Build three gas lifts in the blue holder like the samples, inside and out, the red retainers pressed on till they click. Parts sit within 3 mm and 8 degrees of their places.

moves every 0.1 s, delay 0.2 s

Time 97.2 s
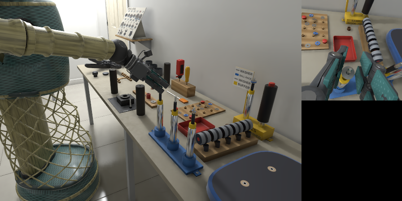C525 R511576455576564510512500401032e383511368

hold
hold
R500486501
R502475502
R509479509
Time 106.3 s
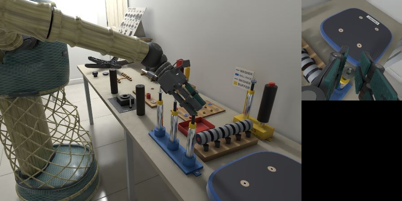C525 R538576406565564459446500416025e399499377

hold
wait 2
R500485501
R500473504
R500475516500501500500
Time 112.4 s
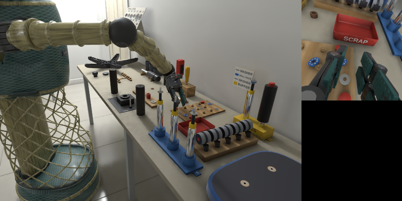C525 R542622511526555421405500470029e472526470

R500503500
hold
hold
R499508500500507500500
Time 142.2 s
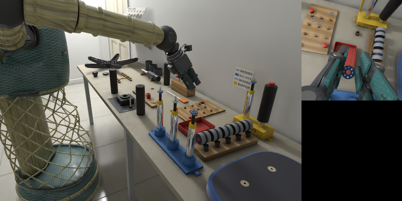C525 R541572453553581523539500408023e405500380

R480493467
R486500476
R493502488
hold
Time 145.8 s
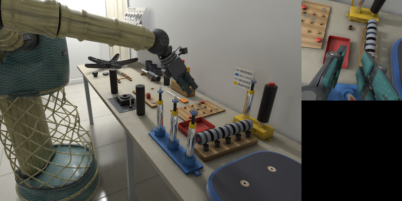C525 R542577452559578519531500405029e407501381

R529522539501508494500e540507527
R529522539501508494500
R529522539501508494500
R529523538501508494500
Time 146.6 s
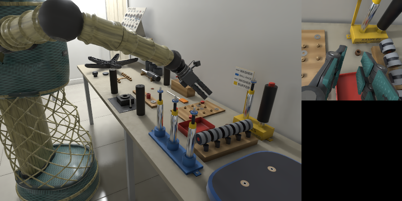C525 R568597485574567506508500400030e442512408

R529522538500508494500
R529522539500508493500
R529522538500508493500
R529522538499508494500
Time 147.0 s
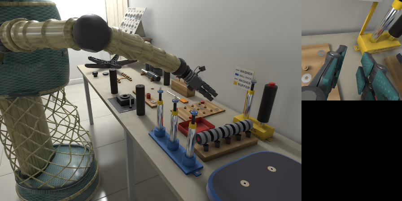C525 R581607502579561497496500400029e457524426

R528524537499506495500
R525526535499505496500
R518525525
R511521515500501498500
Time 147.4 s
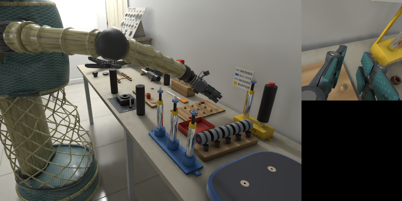C525 R594618518582556488486500401030e467537449

R505512506
hold
hold
hold
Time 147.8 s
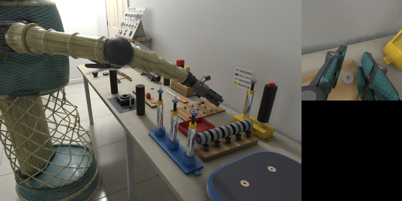C525 R597624522583555488485500401030e468542455

R500509497
R500517496
R499517497
R499510499
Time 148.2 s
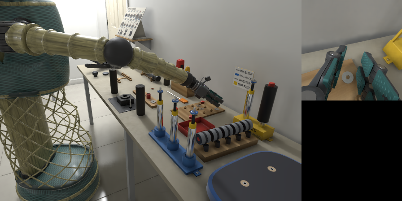C525 R597628521583554488485500401030e468544455

R499504500
hold
hold
R500500500500500500495
hold
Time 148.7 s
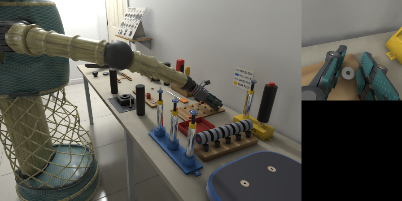C525 R597630521583554488485500401030e468546456

hold
hold
R500500500500500500495
hold
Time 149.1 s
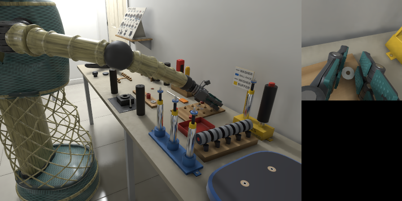C525 R597630521583554488485500401025e468546455

hold
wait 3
R500500500500500500510
R500500500500500500506
hold
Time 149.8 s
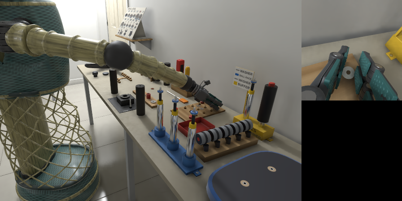C525 R597630521583554488485500401023e468546455

hold
hold
hold
R500489501500502500500
R500477501500505500500
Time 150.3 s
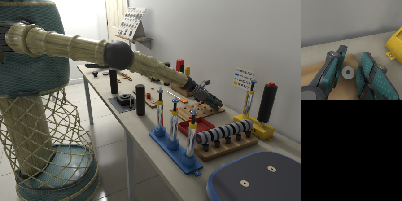C525 R597630521583554488485500401029e468546455

R501473501500511500500
R501481502500516500500
R501496503499516500500
R501509503499514500500
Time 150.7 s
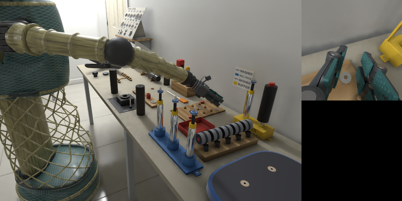C525 R597622521581554478474501404029e470542460

R500509502500508500500
hold
hold
hold
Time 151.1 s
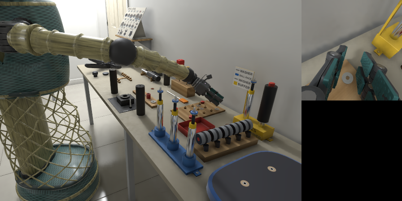C525 R597624522576555465458500409029e471545467

hold
hold
R500509498500502500500
R500518497500504500500
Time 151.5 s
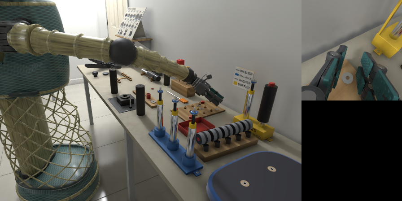C525 R597624522576554465459500409029e471545467

R500519499
R500512499
R499505500
hold
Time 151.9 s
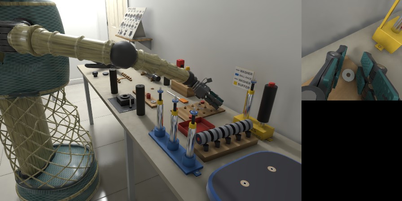C525 R597630521575555463455500411029e471550470

hold
R500501500500500500496
hold
hold
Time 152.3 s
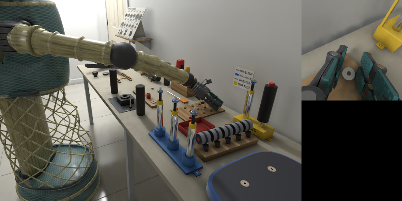C525 R597631521575554463455500411026e471550470

hold
R500501500500500501495
hold
hold
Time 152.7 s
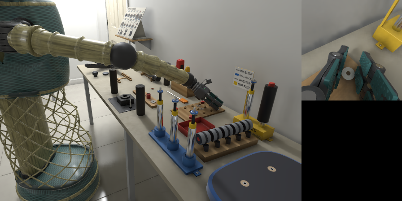C525 R597631521575554463455500411022e471550470

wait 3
R498488499
R495474497
R487465489500499500500
R477464481500497500500
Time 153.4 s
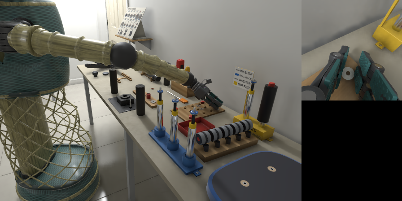C525 R597627521575555463455500410022e471546467

R471466476500494500500
R468469474500493500500e483473443
R466471474500492501500
R466471474500491501500
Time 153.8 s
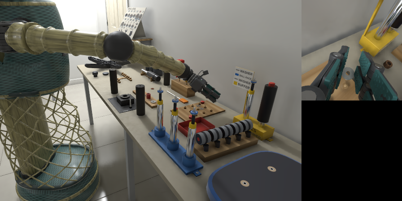C525 R586612512578554468461500408022e466533445

R466471473500492500500
R466472472500492500500
R466474472500491501500
R465474473500491501500
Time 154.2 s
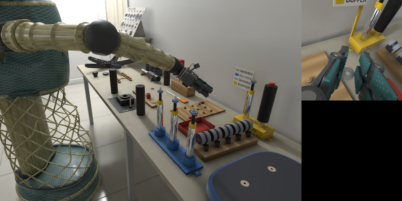C525 R571599501581554478473500404022e454522422

R464474473500492500500
R464474472500492500500
R464475472500492501500
R464476472500491501500
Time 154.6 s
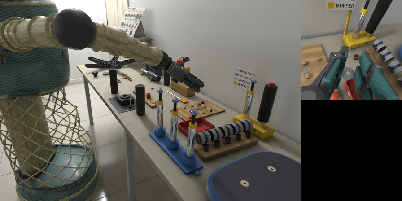C525 R555588489584554488486500401022e437514402

R464477472501491501500
R463477471501492500500
R463478471500492500500
R463479472500491501500e444502466
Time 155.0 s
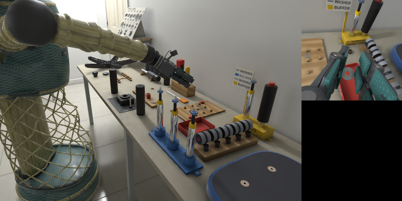C525 R539577476584554499499500400022e416510384

R463480472500493500500
R464483472500495500500
R472491478500496500500
R481499485
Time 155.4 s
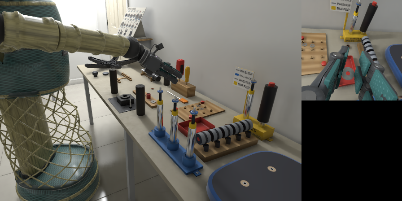C525 R523568464584554508510500400022e392512371

R490502493
hold
hold
hold
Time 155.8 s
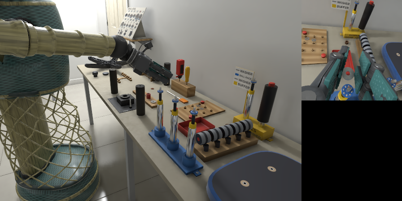C525 R515567458583554511513500401022e384514368

R491502494
R483505489
R487506492
R496507498
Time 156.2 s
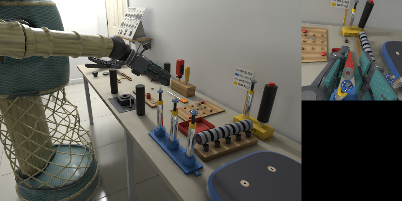C525 R512568455583554510513500401022e379516366

R501508501
R500508501
R499508501
R500508501
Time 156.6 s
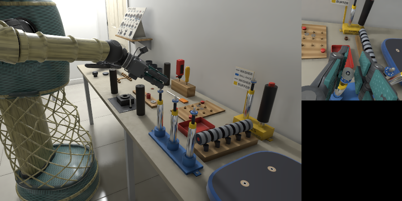C525 R511572455583554511513500401022e378517366

hold
hold
R499499500
hold
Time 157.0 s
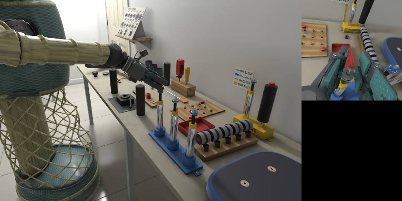C525 R511574455583554511513500401022e379518366

hold
R500500501500500500506
hold
hold
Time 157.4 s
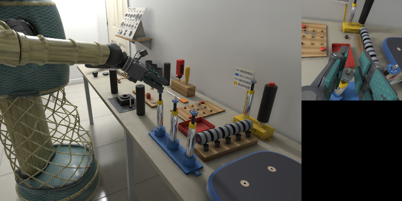C525 R511574455583554511513500401024e379518366

hold
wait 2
R501487501
R503477504
R510483514500499501500
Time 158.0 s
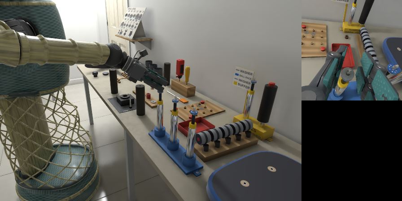C525 R511572455583554511513500401028e378517366

R518495524500497502500
R526507533499494503500
R529514538499491504500
R530518539499489505500
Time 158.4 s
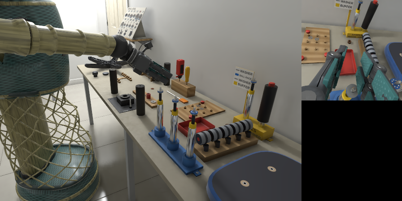C525 R518569464581556515518500402028e390511371

R529519539498488506500e546486527
R528520539498488506500
R529522539498487506500
R529523538498487505500
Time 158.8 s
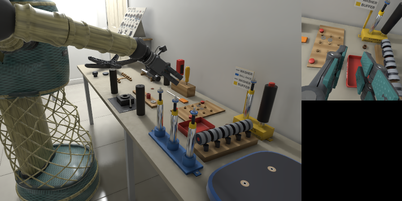C525 R532578482572564527534500406028e411504383

R528523537497488505500
R528524536497488505500e543485544
R528524536497488505500e542490546
R527526535496488505500e539502543
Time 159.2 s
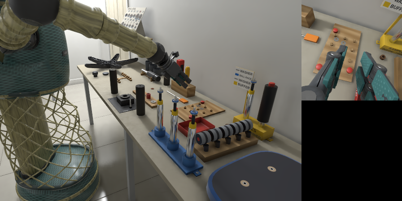C525 R545588498560571537552500415028e431497401

R527527536496487505500e536520536
R527528535496487504500e533536530
R527529534496488504500
R526530534496488504500
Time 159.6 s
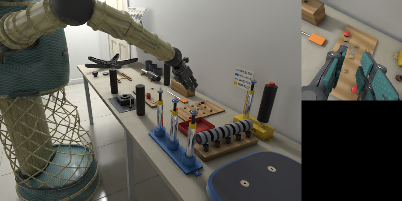C525 R557600514547577543568500426028e448505418

R526530534495488503500
R525532532496490502500
R523533529497492502500
R516530520498496501500
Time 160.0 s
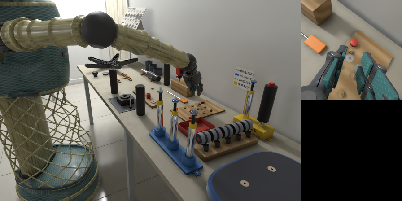C525 R569614529534582545580500439028e460524433

R509524512499499500500
R504512504499500499500
hold
R500499499
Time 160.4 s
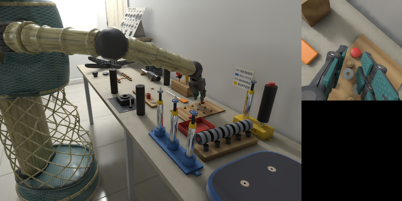C525 R574624536531584545582501443028e465534443

hold
R500502500500499500500
R500509499500494500500
R499516498500490500500
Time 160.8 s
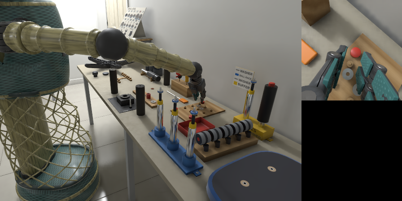C525 R574625535531584545582500443028e465534443

R499517498500493500500
R500512499
hold
R500501500
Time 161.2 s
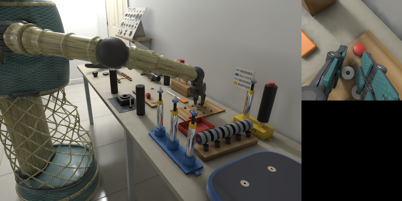C525 R574631535526584548588500452028e465542443

hold
hold
R500501500500500500496
hold
hold
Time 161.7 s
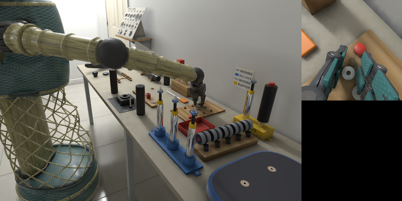C525 R574631535526584548588500452026e465542443

hold
R500501501500500500496
hold
hold
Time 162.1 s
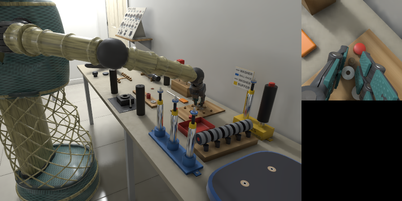C525 R574631535526584548588500452022e465542443

hold
hold
R500501500
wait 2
R499487498
R497473494500501500500
R491465482500504500500
R484466470500509500500
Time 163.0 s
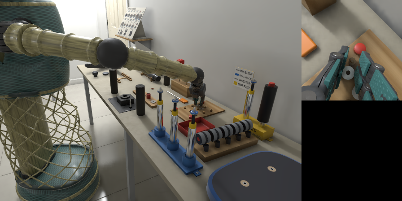C525 R573628534527584548587500451022e464538441

R481469463500514500500e481454464
R481474461500517501500e480452469
R481476462500518501500
R481477463500518501500
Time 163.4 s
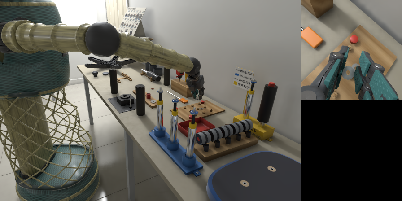C525 R566613521535584543578499438022e456519426

R481477462500518501500
R481476461500519501500
R481477462500519501500
R481477462499519501500
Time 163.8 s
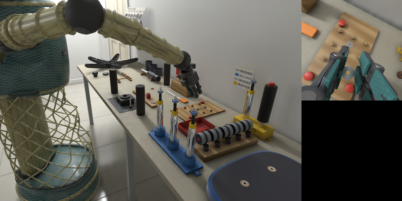C525 R558603504545584532558500418022e446499417

R481478462499519501500
R481478462499519500500
R481478462499519501500
R481478461499519501500e474484482
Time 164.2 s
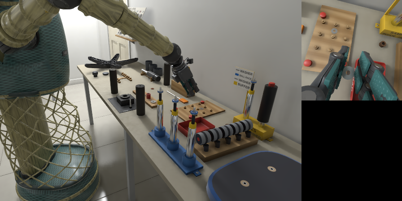C525 R549593486552584518532501405022e435484411

R481479461499519501500
R481479461500519501500
R481478462500519500500
R480479461499519500500
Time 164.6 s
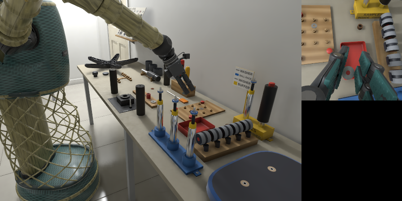C525 R541584469555584503504501400022e423478403

R480479461499519501500
R481480460499519501500
R480479459499517501500
R479480458499514501500
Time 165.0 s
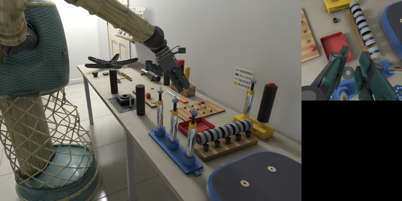C525 R532574452553584487475501403022e411473396

R482487465499509501500
R487496475499504501500
R494500487
hold
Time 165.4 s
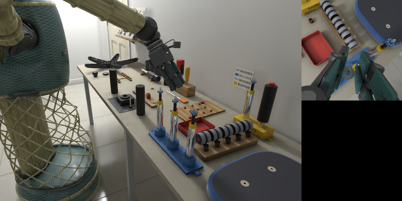C525 R523568436550584478459501409022e400473389

hold
R500500501500501500500
hold
hold
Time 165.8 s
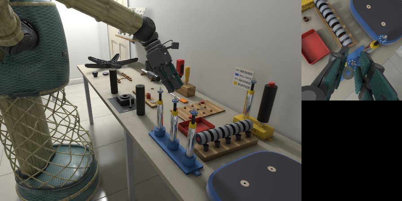C525 R523568434549584477458500409022e399473389

R508502492
R515505486
R511507490
R503506497
